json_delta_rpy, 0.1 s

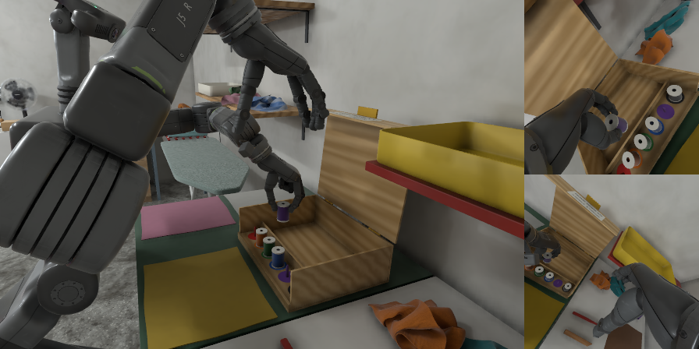R 347 -366 408, 0 0 -100, 100 0 0, 96, tips 15 -12 123, 21 106 124, 4 106 125, -13 107 122, -28 104 102. L 472 -138 153, 0 0 -100, -92 39 0, 24, tips 15 -25 124, 24 -64 125, 6 -65 126, -10 -43 56, -22 -41 51. Base. Camera 147 -816 492, 35 88 -32, 93 -37 -1

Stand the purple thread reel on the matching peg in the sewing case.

{"left": {"position": {"x": -5.8, "y": -17.4, "z": -4.9}, "rotation": {"roll": 0.1, "pitch": 0.2, "yaw": 0.6}, "grip": 0.10}}
